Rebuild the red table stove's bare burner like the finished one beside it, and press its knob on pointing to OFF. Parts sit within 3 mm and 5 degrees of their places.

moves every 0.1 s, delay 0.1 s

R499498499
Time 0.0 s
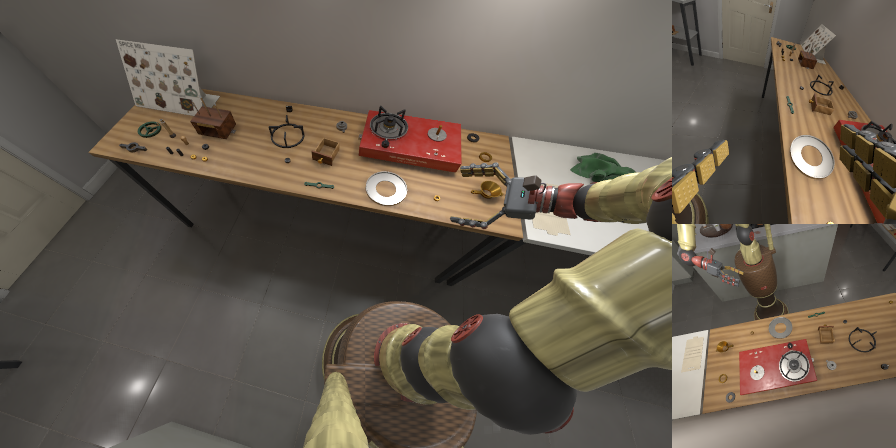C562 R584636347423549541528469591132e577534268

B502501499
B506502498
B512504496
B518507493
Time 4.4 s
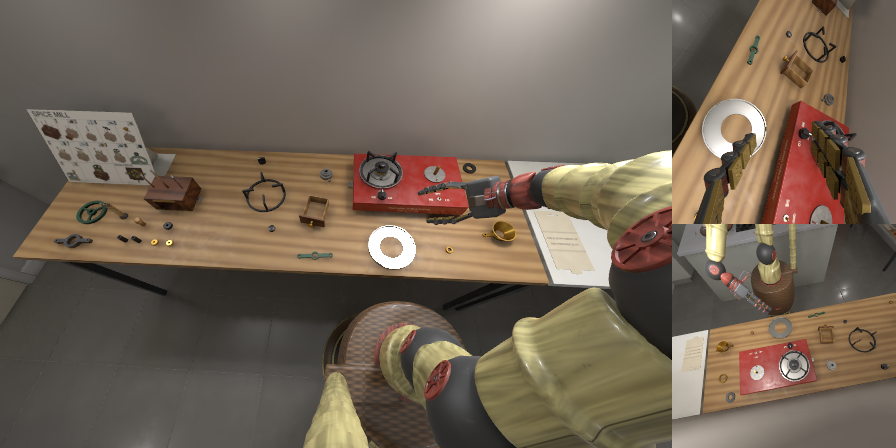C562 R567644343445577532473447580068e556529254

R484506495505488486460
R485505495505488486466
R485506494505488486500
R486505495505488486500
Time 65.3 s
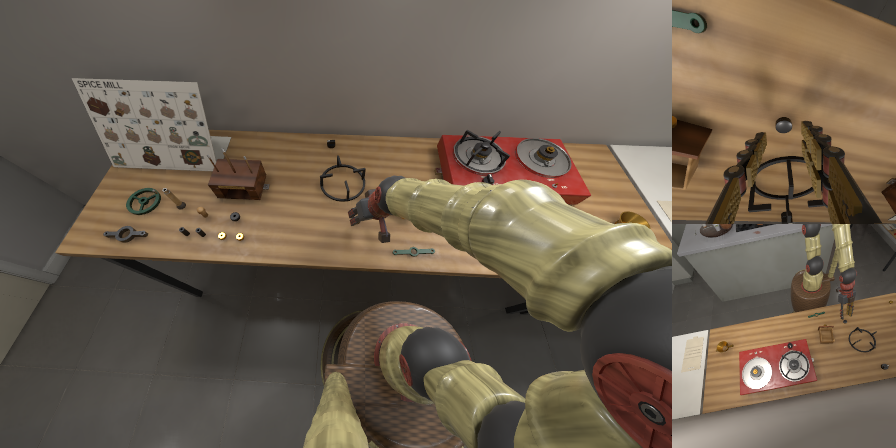C562 R520663345484592535404494472046e549530244

hold
hold
hold
R501499499
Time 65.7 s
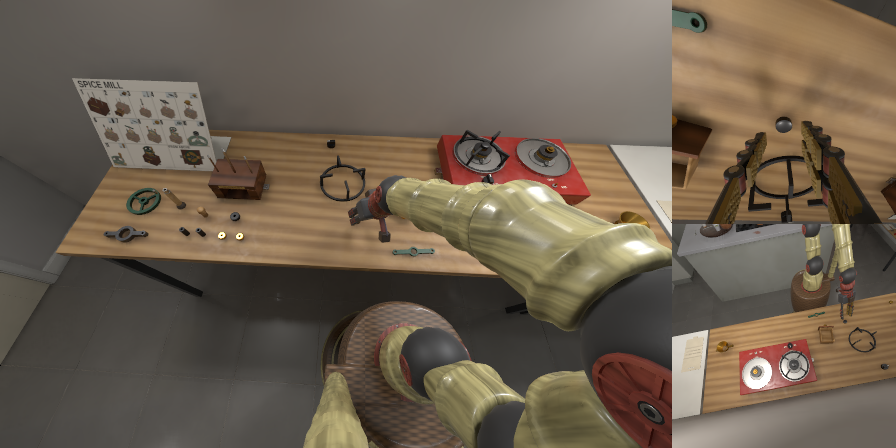C562 R520663345484592535404494472046e549530245

R502499499
hold
hold
hold
R498505506
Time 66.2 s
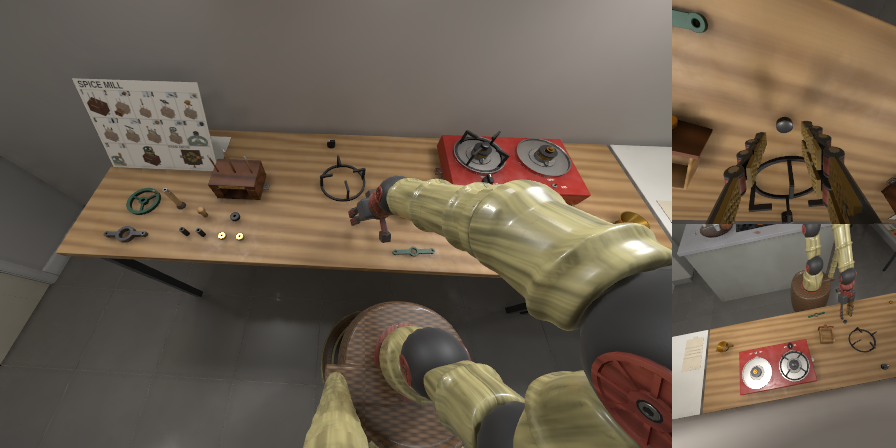C562 R520664345484592535404494473046e549530245

R495513512
R495517513499499500500
R496516510
R499513504
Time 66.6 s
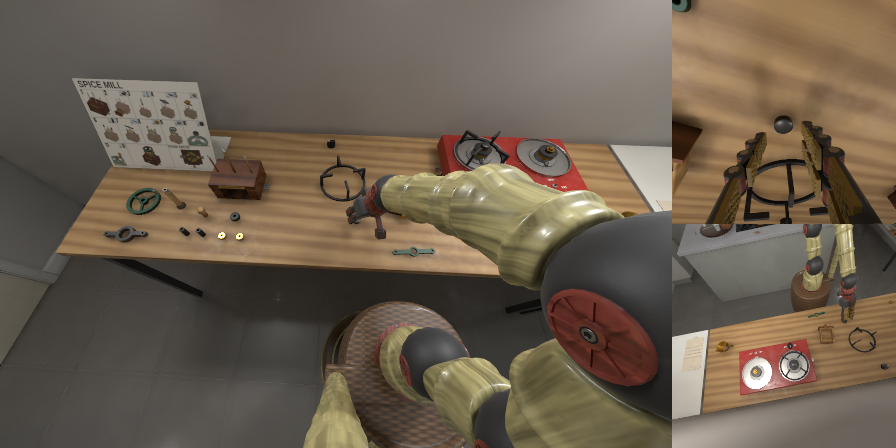C562 R519669350484593534404494472046e547531252

R500512499
R501506499
R501501499
hold
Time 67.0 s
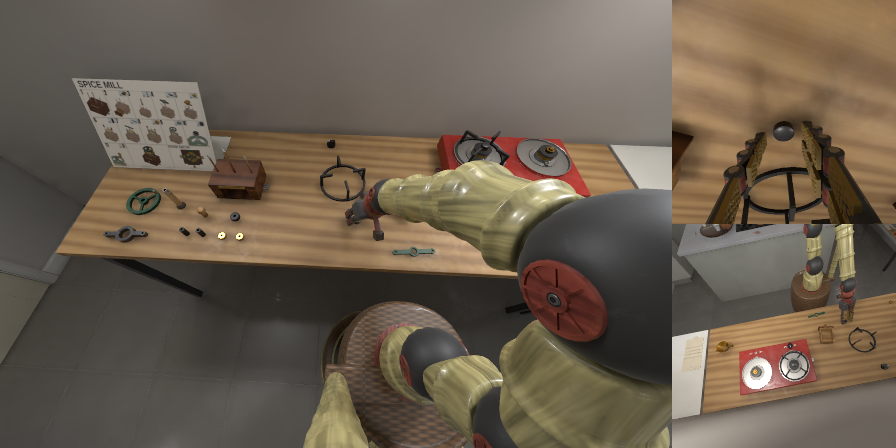C562 R518674351484593534404494472046e546533257

hold
hold
R501499499500500500472
hold
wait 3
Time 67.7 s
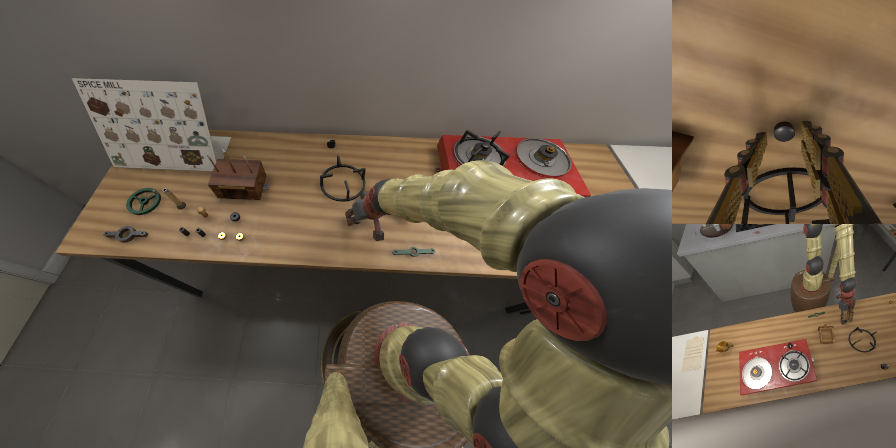C562 R518674350484593534404494472039e546533257

hold
hold
hold
hold
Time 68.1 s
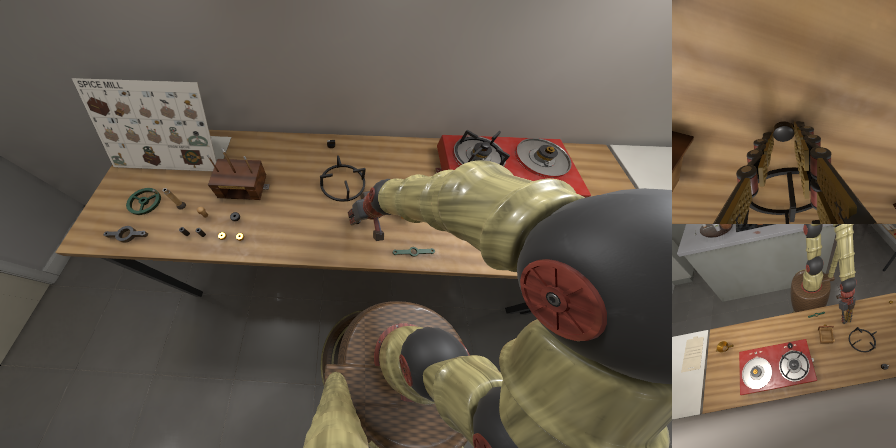C562 R518674350484593534404494472027e546533257

hold
R501496499
R501485499
R502473500501501500500
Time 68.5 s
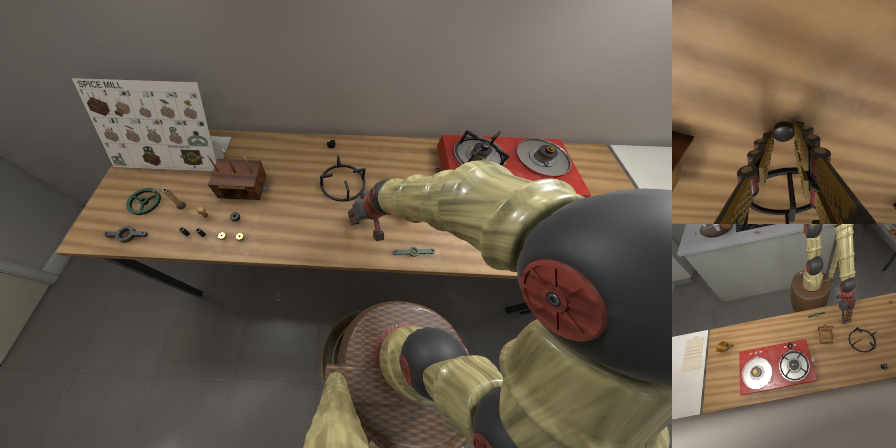C562 R518674350484593534404494472026e546533257

R509460502500503500500
R518453505500505500500
R531454510500508501500
R541461513500511500500
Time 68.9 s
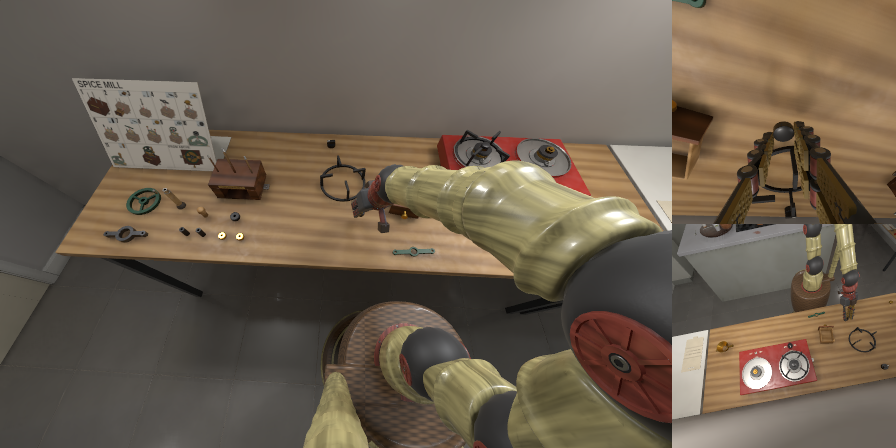C562 R522659351485592535403494475026e548529248

R549469515499513500500
R553475517500514499500
R555481518500514499500
R556485517500514499500
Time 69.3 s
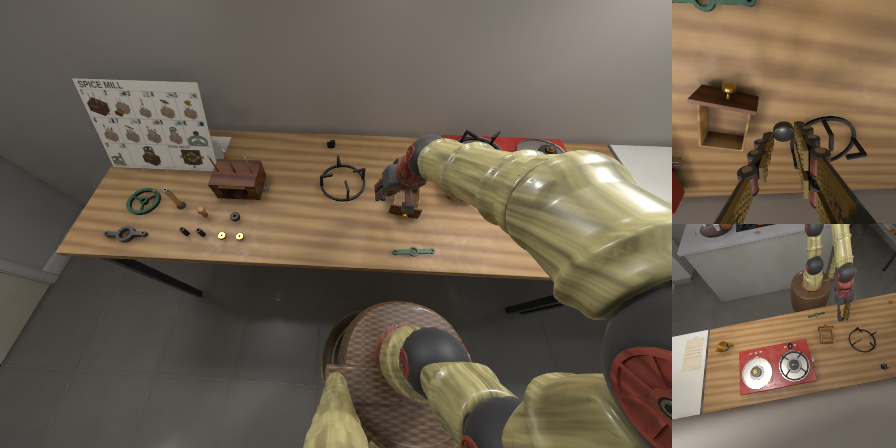C562 R540646358490592537401493491026e549528243

R557487518500514499500
R558490517500513499500
R558491517500513499500
R558492517501513499500
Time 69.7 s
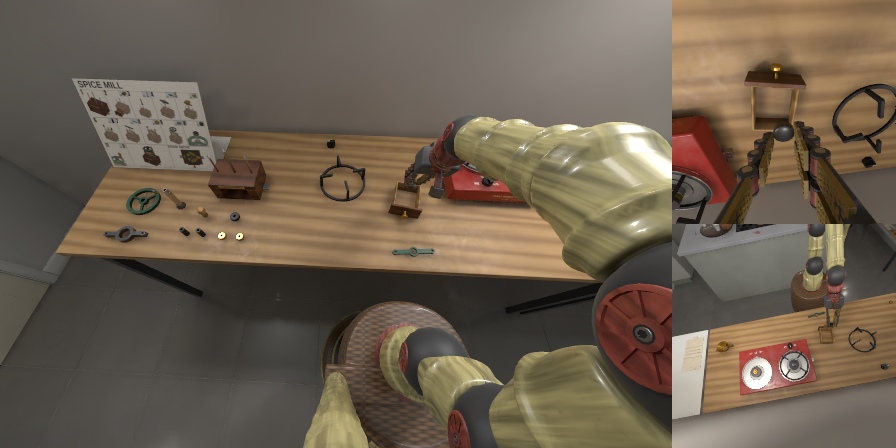C562 R565641366498593538401493512026e550527250

R558491518501512499500
R558491518500511499500
R558491518500511499500
R558491518500510499500
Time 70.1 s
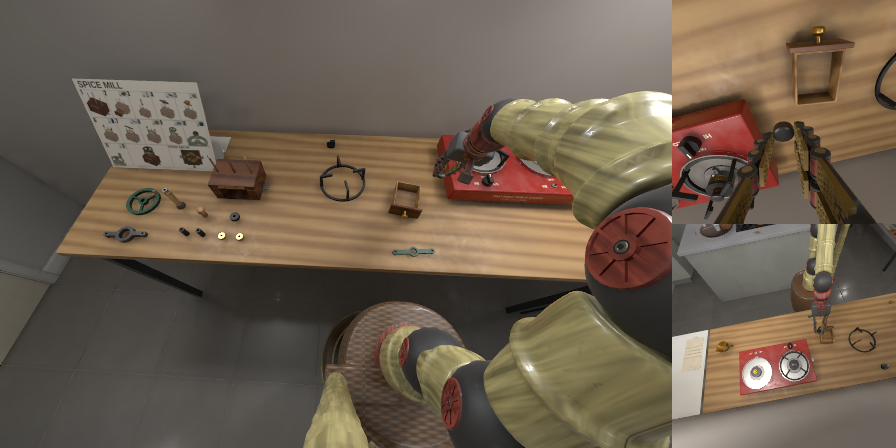C562 R585638373503593538404493526026e553528258

R558491517501510499500
R557491517501509499500
R557491517501509499500
R557491517500508499500
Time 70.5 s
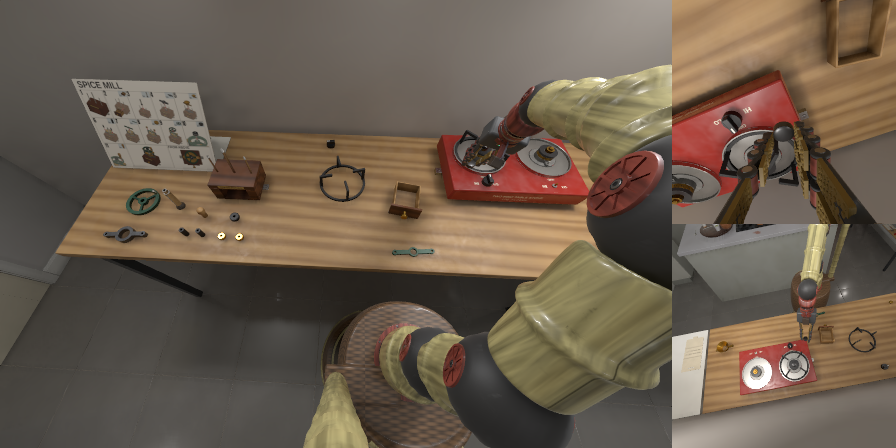C562 R608635380508593537408493539026e560529268

R557491518500508499500
R557491518500507499500
R556491517501507499500
R556491517501507499500
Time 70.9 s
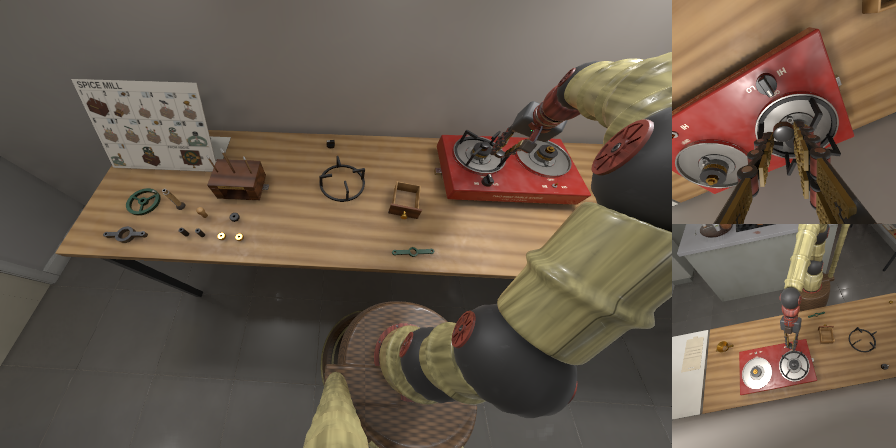C562 R631631388512593535413493548026e570533279

R555491517501506499500
R555491517501506499500
R554492517501506499500
R554494517500505498500
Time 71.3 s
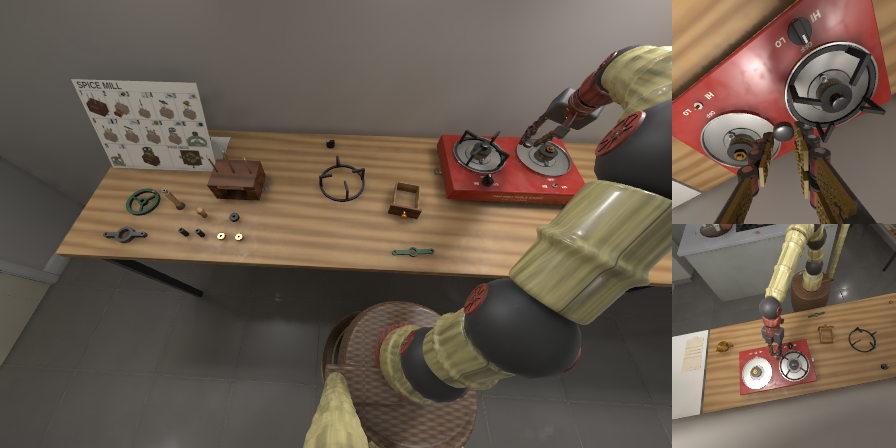C562 R657628396515593534418493557026e585543292

R555499517500505498500
R553506517501505499500
R546516514501504499500
R536525511501503499500
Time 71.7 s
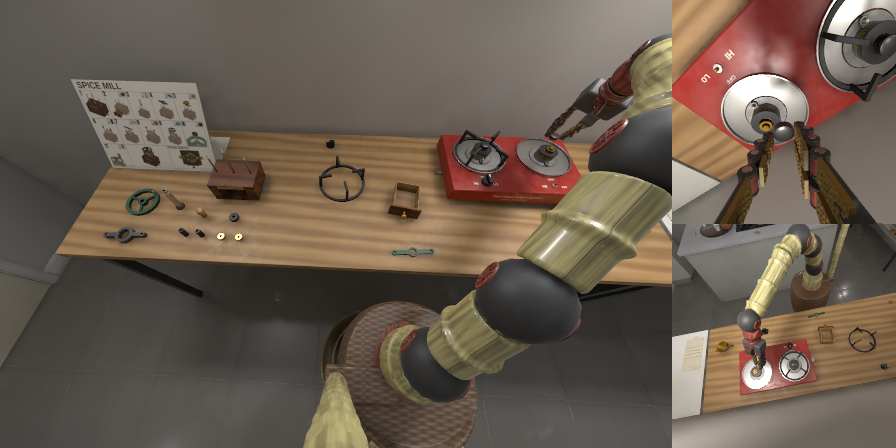C562 R677629402518593532422494562026e596552300

R521526506
R508522502
R500511499
hold
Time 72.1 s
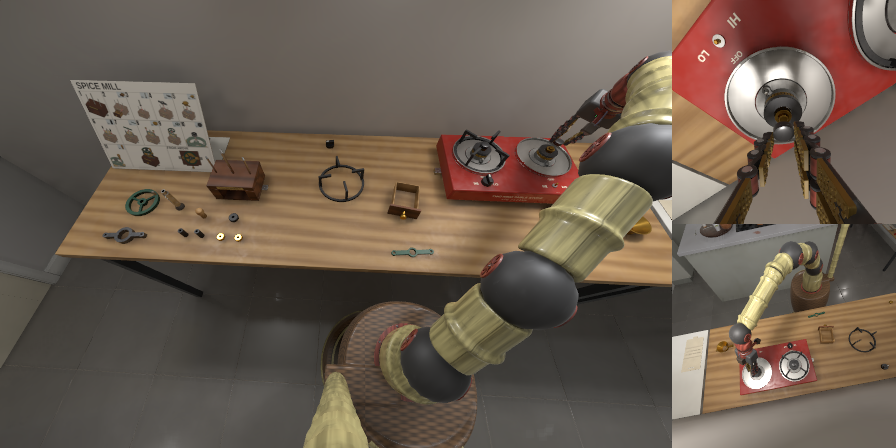C562 R687640406519593532423494564026e603562306

hold
hold
R499499500
hold
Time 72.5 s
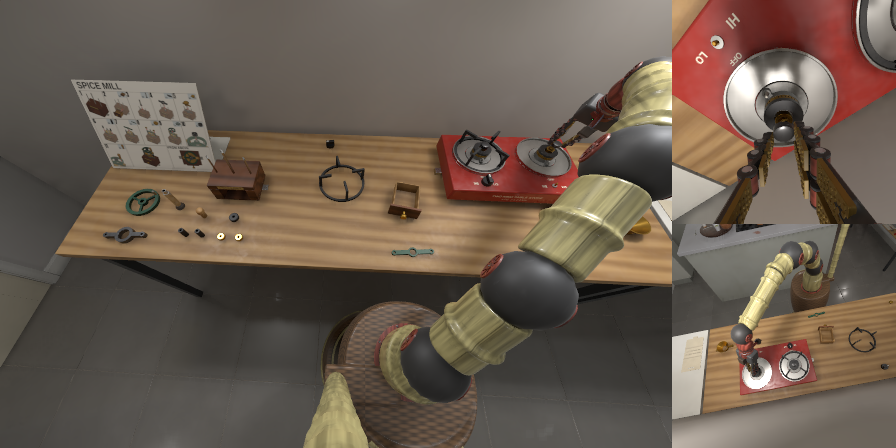C562 R688641406520593533423494564026e604562306

R497497499
R496497499
hold
hold
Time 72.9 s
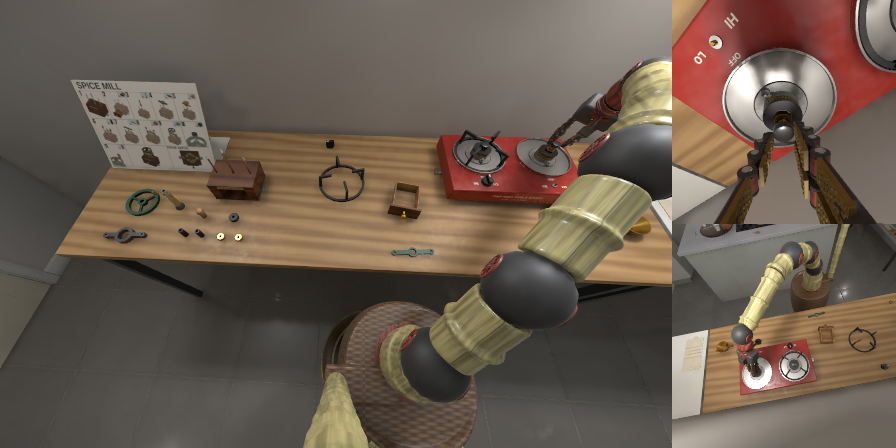C562 R687641406520592533423494564026e603562306

hold
R499502498
R499505498
R498508498
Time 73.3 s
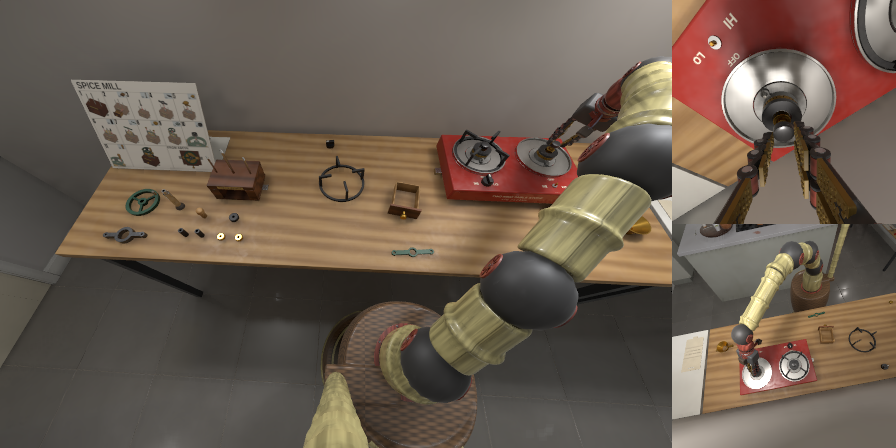C562 R687641406520592533423494564026e603562306

R498506498
R498503498
R499500499
hold
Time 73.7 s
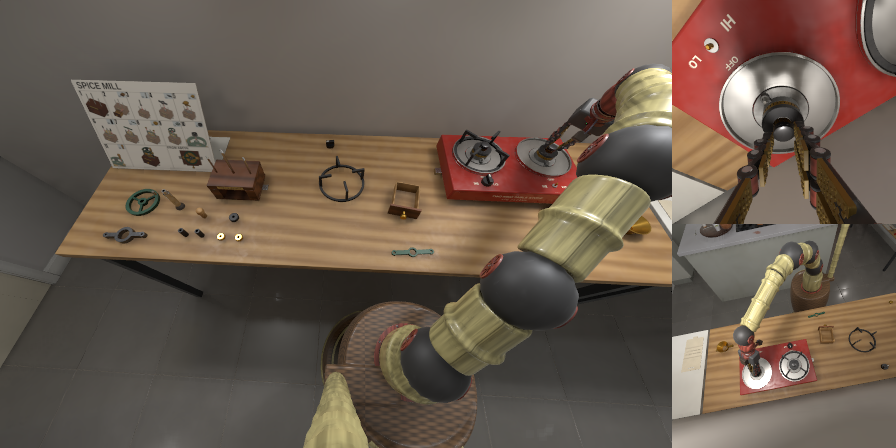C562 R687644406520592533423494564026e603562306

hold
hold
hold
R499498499500500500512
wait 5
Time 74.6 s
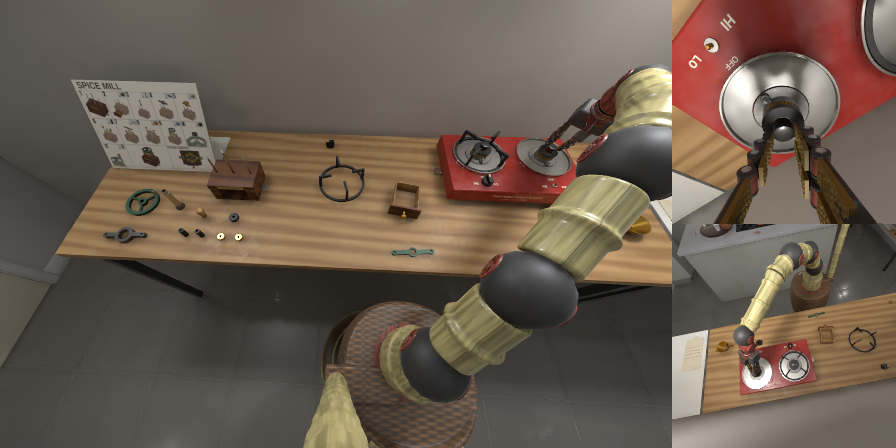C562 R687644406519593533423494564031e603563306

hold
hold
R498492498
R497480498
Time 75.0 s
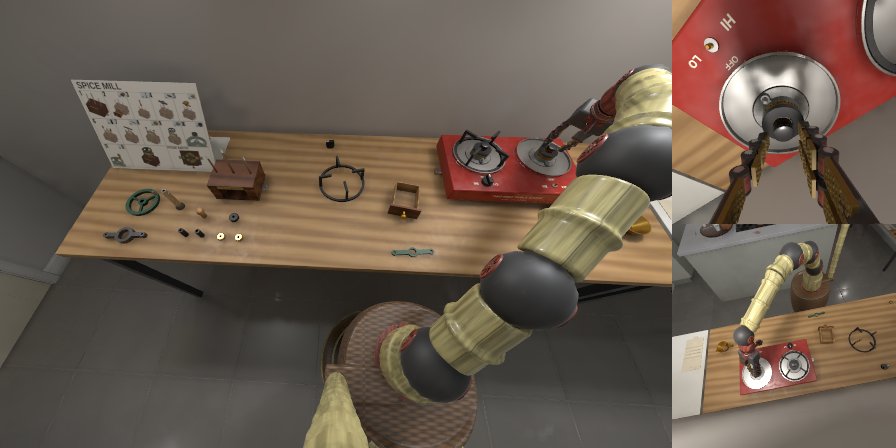C562 R687644406519593533423494564038e603563306

R488471498500500499526
R471469496500499499500
R455476493500497499500
R446483491500496499500
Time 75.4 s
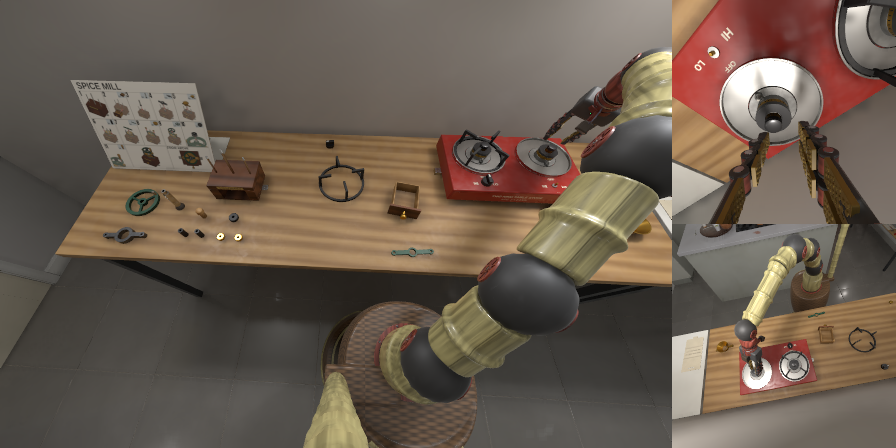C562 R679634405520592533423494563040e599557303

R443492491499496499500
R443497492499496499500
R443500492499495499500
R442501492499495499500
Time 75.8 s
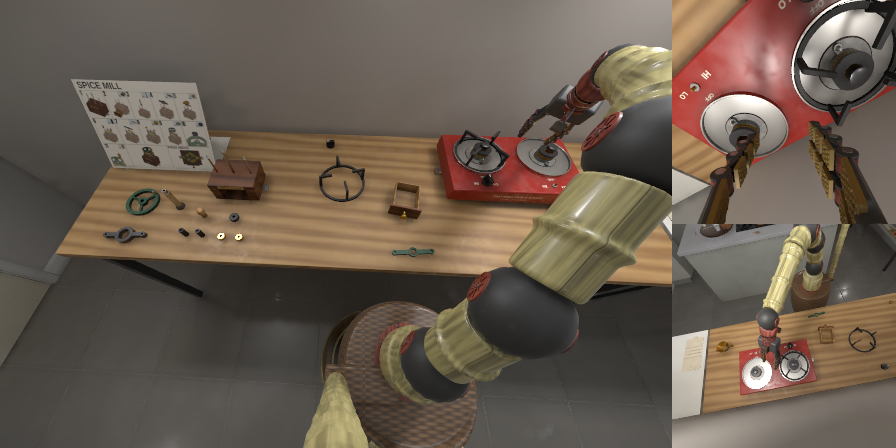C562 R657632402520592534419497558064e585545296

R442500492499494500500
R442499492499494500500
R442500491500494500500
R442500492500494499500
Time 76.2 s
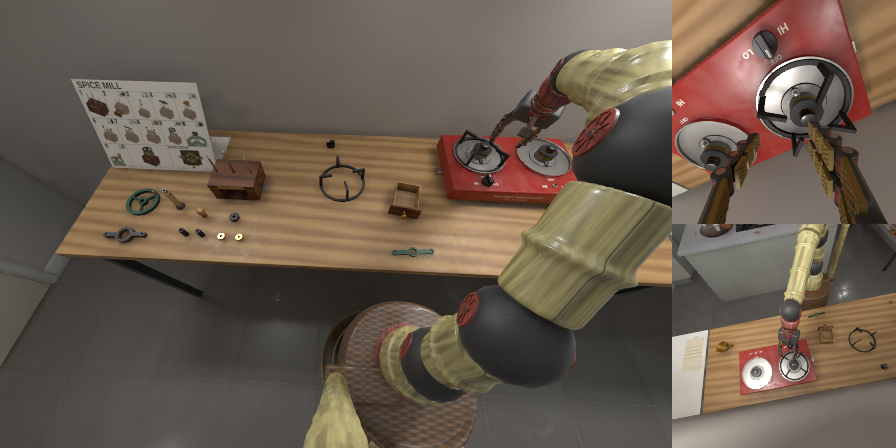C562 R634633399519592535414499552064e573538288

R442501491499493499500
R443500492499493499500
R443501492500493500500
R443501492500492500500
